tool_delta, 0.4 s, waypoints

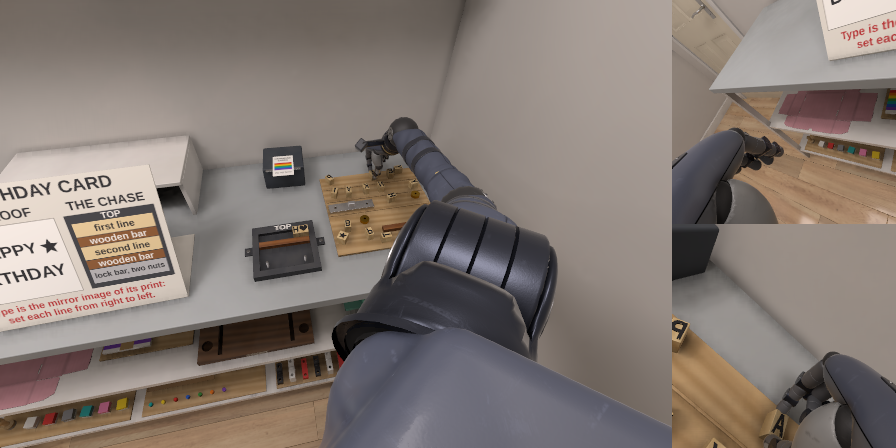R 113 619 769, -1 100 0, -32 0 95, 10, tips 15 28 124, 16 64 125, 7 43 68, -10 40 60, -21 39 54. L -600 554 1, 0 100 0, 87 0 -49, 96, tips 15 12 123, 21 -106 124, 4 -106 125, -13 -107 122, -28 -104 102. Base. Head -60 48. Camera 653, 0 75 67, 100 0 0

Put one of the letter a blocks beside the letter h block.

R520490463500500500490t501511497i501490497m500500496r500501498l500501497 L500500500 B500500500 E500500
